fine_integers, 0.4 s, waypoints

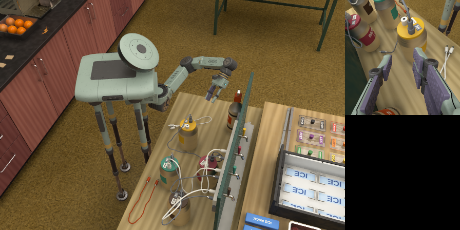R 555 -63 307, -53 -57 -62, -59 78 -22, 37. Base. Camera 313 -1534 1822, 0 67 -75, 100 -4 -4
55494,-6309,30706,6228,-22285,5860,3668,0,0,0

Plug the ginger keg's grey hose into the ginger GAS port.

52923,-15431,33150,1640,-25930,5046,3668,-12,-6,0
